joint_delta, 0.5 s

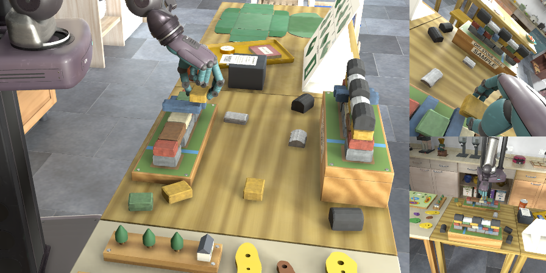R joints 6 20 -13 139 -15 -16 17, 409 -93 127, 1 0 -100, 96 -29 1, 32, tips 15 23 124, 24 70 126, 7 70 125, -10 42 56, -22 42 51. Torso joints 629. Base. Camera 332 -1174 627, 7 87 -49, 100 -8 0

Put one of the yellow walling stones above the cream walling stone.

R639496526565350422519485t503531489i498484496m499484495r499501499l500500500 B500500500
